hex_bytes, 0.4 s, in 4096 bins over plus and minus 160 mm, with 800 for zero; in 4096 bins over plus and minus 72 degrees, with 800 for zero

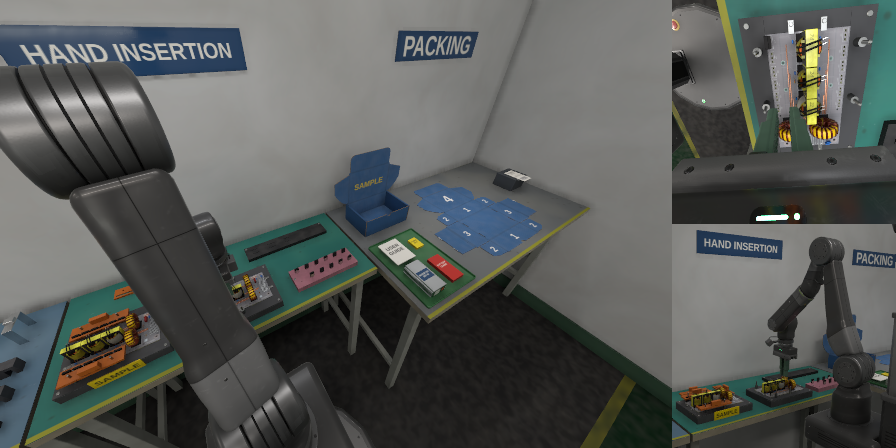R -315 581 425, 0 100 0, -51 0 86, 12. Base. Camera 701, 0 62 79, 100 0 0

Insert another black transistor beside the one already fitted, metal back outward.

3508C782B800800800E0A800800800
